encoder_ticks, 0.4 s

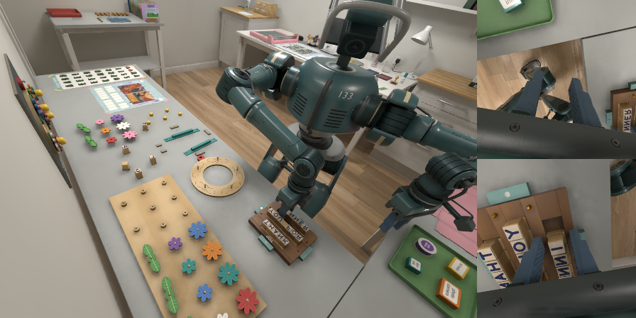R joints 100 -1 -109 87 -78 72 10, 402 76 37, 0 0 -100, -96 26 0, 34. L joints 112 82 -103 128 97 -95 96, 332 331 128, 1 1 -100, 76 -65 0, 34. Torso joints 311. Base. Camera 864 122 598, -66 -35 -66, -57 82 13
3190,2040,807,3043,1160,2865,2159,34,3324,2977,878,3508,3157,964,3143,34,311,0,0,2048

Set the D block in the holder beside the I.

3228,2065,841,3063,1190,2902,2152,34,3325,2976,878,3508,3157,964,3144,34,311,0,0,2048
